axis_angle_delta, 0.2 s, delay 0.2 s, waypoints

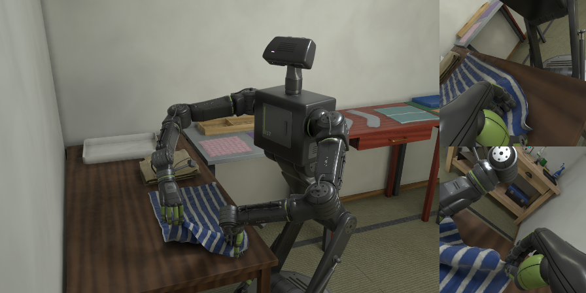R 551 -2 133, 2 5 -100, 27 96 5, 0, tips 16 43 122, 21 57 125, 5 57 125, -13 50 122, -27 53 109. L 382 123 15, -1 -1 -100, 69 73 -1, 47, tips 17 -16 124, 21 -77 125, 4 -78 125, -13 -76 122, -28 -77 109. Base. Camera 1133 1097 899, -53 -76 -37, -82 58 -1

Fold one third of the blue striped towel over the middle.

right position: 0.0 0.0 0.0; thumb: 0.2 2.3 -1.1; index: -0.1 -1.5 -0.6; middle: 0.0 -0.9 -0.4; ring: 0.0 0.1 0.0; little: 0.0 0.0 0.0
left position: -0.3 -0.2 -0.4; rotation: -0.47 0.79 0.40 1.0; gripper: 0.6; thumb: 0.0 -2.7 -0.5; index: 0.0 1.6 -0.2; middle: 0.0 1.2 -0.2; ring: 0.0 0.9 0.0; little: 0.0 0.8 0.0
base: 0.0 -0.1 0.0
